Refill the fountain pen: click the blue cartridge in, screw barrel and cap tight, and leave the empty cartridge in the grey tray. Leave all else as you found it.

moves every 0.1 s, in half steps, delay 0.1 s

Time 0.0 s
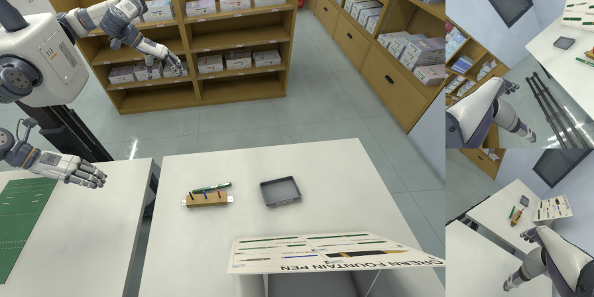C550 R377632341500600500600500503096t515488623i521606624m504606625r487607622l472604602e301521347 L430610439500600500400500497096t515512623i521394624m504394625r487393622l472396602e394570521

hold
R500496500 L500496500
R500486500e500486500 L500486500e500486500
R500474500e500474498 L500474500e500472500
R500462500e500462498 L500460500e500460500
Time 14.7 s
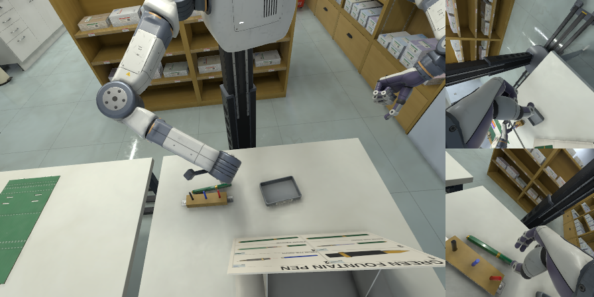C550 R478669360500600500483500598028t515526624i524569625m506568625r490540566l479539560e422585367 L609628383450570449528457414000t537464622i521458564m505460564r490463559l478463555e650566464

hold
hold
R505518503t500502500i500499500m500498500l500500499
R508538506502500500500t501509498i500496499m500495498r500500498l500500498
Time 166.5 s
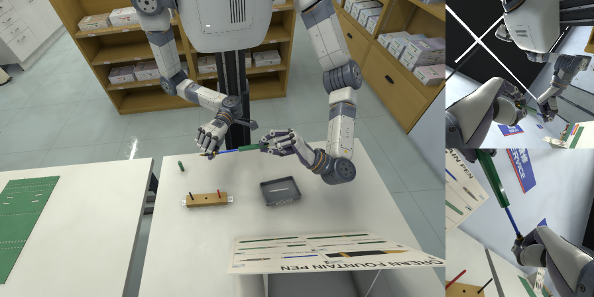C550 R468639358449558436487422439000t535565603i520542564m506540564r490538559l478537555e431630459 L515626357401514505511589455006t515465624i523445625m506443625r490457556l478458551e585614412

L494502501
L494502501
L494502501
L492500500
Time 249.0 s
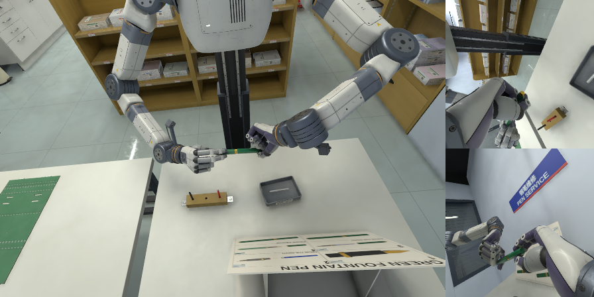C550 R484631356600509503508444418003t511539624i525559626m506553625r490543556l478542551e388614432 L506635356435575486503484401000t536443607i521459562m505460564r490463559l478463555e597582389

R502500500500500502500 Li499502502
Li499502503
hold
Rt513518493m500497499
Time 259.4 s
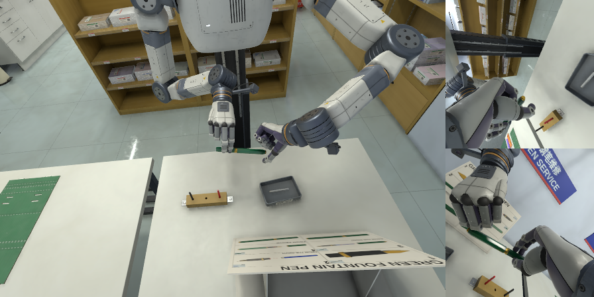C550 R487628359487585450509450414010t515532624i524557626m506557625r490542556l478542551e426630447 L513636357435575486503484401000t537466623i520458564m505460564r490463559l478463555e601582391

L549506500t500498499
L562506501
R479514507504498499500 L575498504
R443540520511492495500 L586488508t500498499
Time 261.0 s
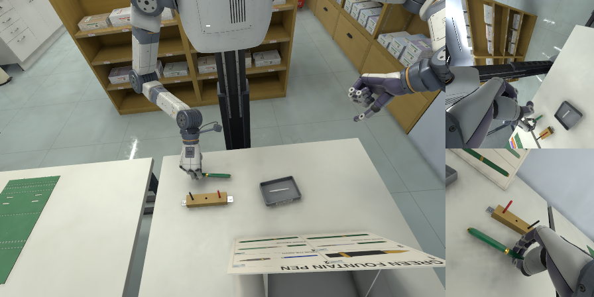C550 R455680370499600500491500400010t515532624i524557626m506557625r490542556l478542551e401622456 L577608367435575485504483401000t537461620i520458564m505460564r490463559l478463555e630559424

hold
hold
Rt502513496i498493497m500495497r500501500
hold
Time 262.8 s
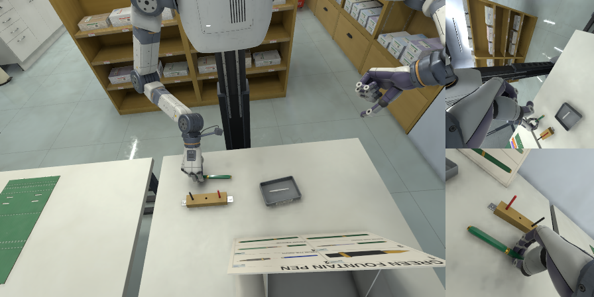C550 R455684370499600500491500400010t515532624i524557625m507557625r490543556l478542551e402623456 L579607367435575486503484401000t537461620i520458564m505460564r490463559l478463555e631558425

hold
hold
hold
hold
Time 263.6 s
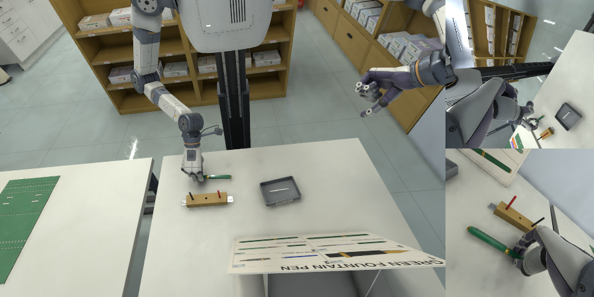C550 R455684370499600500491500400010t515532624i524557625m507558625r490543556l478542551e402623456 L579607367435575486503484401000t537461620i520458564m505460564r490463559l478463555e631558425

Rt500497500i500503500m500503500
Rt500495500i500505500m500505500
R500496500t500485500i500517500m500516500r500500503l500500502
R500478500t500485500i500518500m500517500r500498506l501498505
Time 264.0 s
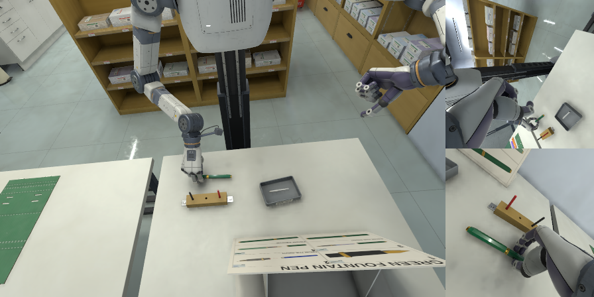C550 R455684370499600500491500400019t515528624i524561625m507562625r490543556l478542551e402623456 L579607367435575486503484401000t537461620i520458564m505460564r490463559l478463555e631558425

R500454500t500491500r500499504l501497505
R499428502496496501500r500497504l501498505
R493408506490492502500r500498504l500500503
R480396511480484503500l500500502e442466514
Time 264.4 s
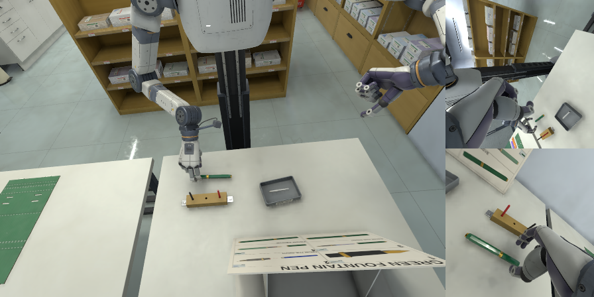C550 R455672370499600498493498400047t515516624i524578625m507577625r490540562l479539557e400622457 L579607367435575486503484401000t537461620i520458564m505460564r490463559l478463555e631558425

R465394517470478503500l500500502e415444525
R442404524464474505500r500501502e393412542
R422420533464472505500e382380555
R404442538468474504500e383352559
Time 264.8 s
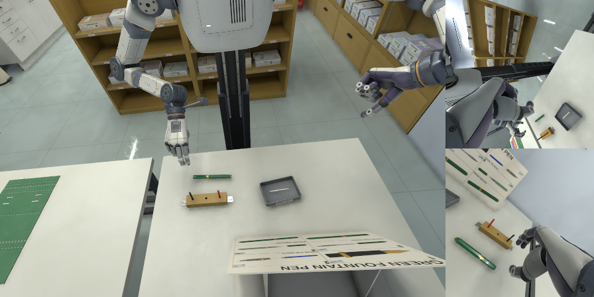C550 R446651374498597476509476403047t515516624i524578625m507578625r490540566l479539559e384611462 L579607367435575486503484401000t537461620i520458564m505460564r490463559l478463555e631558425

R402462538474478502500e396340540
R440482525484486502500e435390514
R480496509
hold
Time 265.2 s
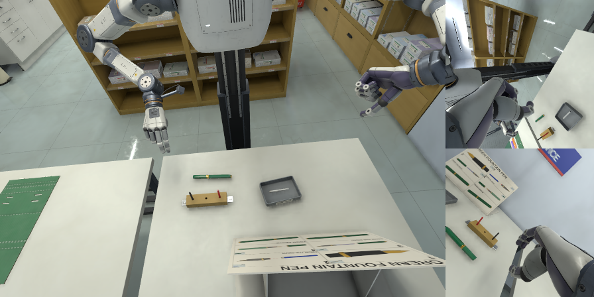C550 R430644380500592461521462410047t515516624i524578625m507578625r490540566l479539560e364582470 L578607367435575485503484401000t537461620i520458564m505460564r490463559l478463555e631558425

R500500500500500500500
hold
hold
hold
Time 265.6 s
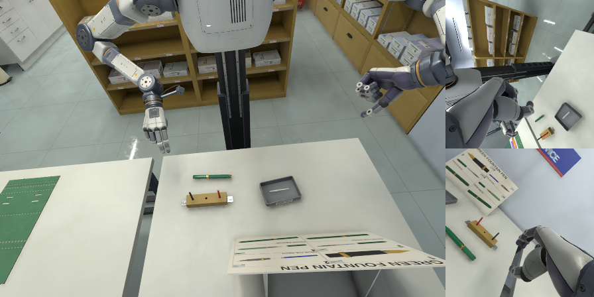C550 R430644379500592461522462410047t515516624i524578625m507578625r490540566l479539560e364582470 L579607367435575486503484401000t537461620i520458564m505460564r490463559l478463555e631558425

hold
R500502498
hold
R500502500
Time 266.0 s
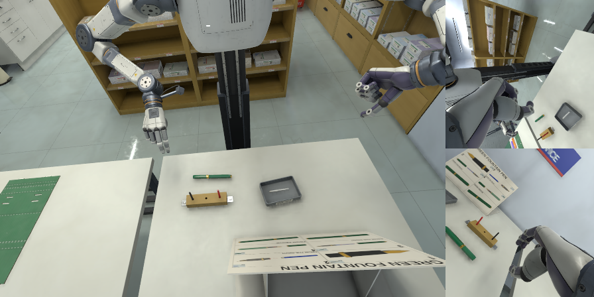C550 R430644379500592461522462410047t515516624i524578625m507578625r490541566l479539560e364582470 L579607367435575486503484401000t537461620i520458564m505460564r490463559l478463555e631558425

hold
hold
hold
hold
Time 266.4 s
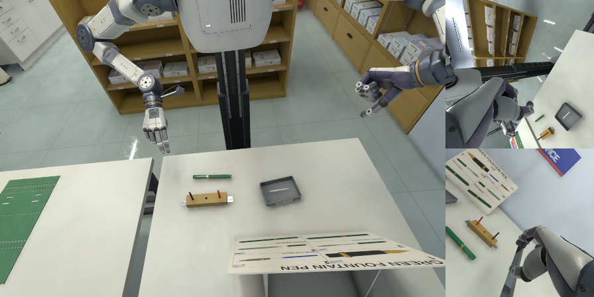C550 R430645379500592461522462410047t515516624i524578625m507578625r490541566l479539560e364582470 L579607367435575486503484401000t537461620i520458564m505460564r490463559l478463555e631558425

hold
hold
hold
hold
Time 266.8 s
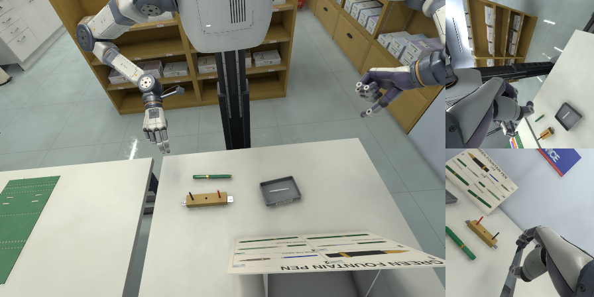C550 R430645379500592461522462410047t515516624i524578625m507578625r490541566l479539560e364582470 L579607367435575486503484401000t537461620i520458564m505460564r490463559l478463555e631558425

hold
hold
hold
hold
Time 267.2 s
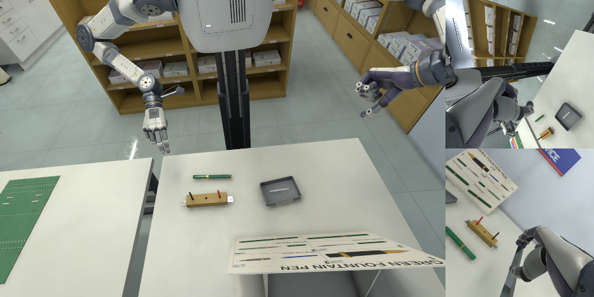C550 R430645379500592461522462410047t515516624i524578625m507578625r490541566l479539560e364582470 L579607367435575486503484401000t537461620i520458564m505460564r490463559l478463555e631558425

done
